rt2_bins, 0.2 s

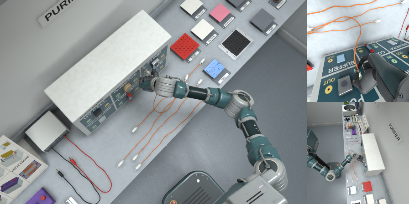R 680 -165 195, 78 -46 -43, -6 62 -78, 2, tips 20 34 106, 21 57 108, 6 45 62, -10 43 55, -22 42 50. Base. Camera 292 161 1483, 20 -19 -96, -66 -76 1

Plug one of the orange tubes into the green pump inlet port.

0 131 128 128 128 128 128 255 128 128 128 128 128 128 128 128 128 128 128 128 128 128 128 128 128 128
